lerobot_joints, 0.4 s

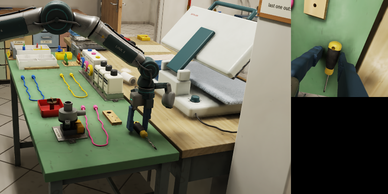R joints 17 67 56 0 56 79, 729 -208 20, 0 0 -100, 100 -9 0, 48. Torso joints 246. Base. Camera 75 -1369 640, 46 82 -35, 88 -46 8
{"j1.pos": 16.6, "j2.pos": 67.0, "j3.pos": 56.3, "j4.pos": -0.2, "j5.pos": 56.1, "j6.pos": 78.6, "grip.pos": 53, "t1.pos": 246.1, "forward.pos": 0.0, "left.pos": 0.0, "turn_left.pos": 0.0}

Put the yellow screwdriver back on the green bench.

{"j1.pos": 16.5, "j2.pos": 63.3, "j3.pos": 56.4, "j4.pos": -0.1, "j5.pos": 59.8, "j6.pos": 78.6, "grip.pos": 53, "t1.pos": 246.1, "forward.pos": 0.1, "left.pos": -0.1, "turn_left.pos": 0.0}
